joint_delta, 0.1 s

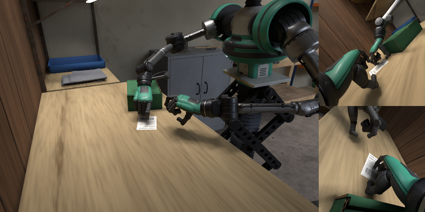R joints 76 10 -91 63 103 -38 -41, 540 131 841, 3 14 -99, 18 97 15, 28, tips 16 17 107, 16 76 108, 6 43 74, -10 40 66, -22 39 60. L joints -20 45 4 118 109 -23 -69, 459 216 889, 52 -41 -74, -59 46 -67, 28, tips 16 -17 107, 16 -76 108, 6 -44 75, -10 -40 66, -22 -39 60. Torso joints 275. Base. Camera 643 912 1241, -18 -90 -40, -98 20 -1

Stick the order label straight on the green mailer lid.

R508485491484495485507499t500501500i500500500m500500500r500500500l500500500 L501499500499501499499500t500500500i501501500m500500500r500500500l500500500 B500500500
